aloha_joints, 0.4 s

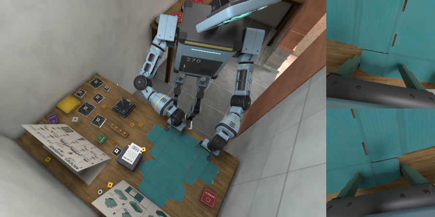R joints 70 22 -73 86 54 -86 87, 477 -88 15, 3 3 -100, -46 -89 -4, 100. L joints 70 9 -47 52 46 -87 1, 589 130 19, -2 -11 -99, -45 -89 11, 100. Torso joints 466. Base. Camera 958 -151 1116, -50 -4 -86, -17 98 6
[1.228, 0.154, -0.821, 0.903, 0.799, -1.520, 0.022, 0.90, 1.223, 0.376, -1.280, 1.506, 0.938, -1.492, 1.523, 0.91, 0.466, 0.000, 0.000, 0.000]

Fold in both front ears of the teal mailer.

[1.227, 0.155, -0.817, 0.904, 0.807, -1.522, 0.018, 0.90, 1.211, 0.384, -1.273, 1.519, 0.932, -1.459, 1.526, 0.90, 0.465, 0.000, 0.000, 0.000]
